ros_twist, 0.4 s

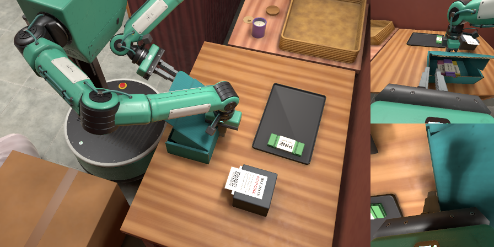R 682 -150 30, -1 1 -100, -99 -13 1, 0. L 471 -81 157, 87 9 -48, 4 -99 -10, 16. Base. Camera 928 -771 1103, -30 47 -83, 89 44 -7

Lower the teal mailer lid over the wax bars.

right_twist: {linear: {x: 0.000, y: 0.000, z: 0.000}, angular: {x: 0.00, y: 0.00, z: 0.00}}
right_gripper: {position: 0.000}
left_twist: {linear: {x: -0.021, y: -0.054, z: 0.102}, angular: {x: 0.50, y: 0.21, z: -0.36}}
left_gripper: {position: 0.056}
cmd_vel: {linear: {x: 0.000, y: 0.000}, angular: {z: 0.000}}
